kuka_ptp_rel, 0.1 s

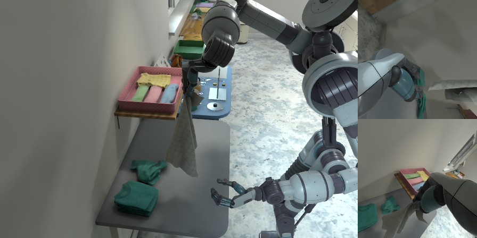R joints 132 -5 -99 90 90 -113 145, 589 215 1305, 15 -3 -99, 55 -83 10, 0, tips 21 49 154, 30 64 155, 6 61 153. L joints -23 -3 10 118 7 5 108, 442 292 864, 90 -39 16, -43 -84 33, 33, tips 21 -31 153, 30 -85 155, 6 -85 155. Torso joints 538. Base. Camera 456 1285 1892, 13 -82 -56, -99 -15 -1

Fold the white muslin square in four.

L: GRIP(33.1)
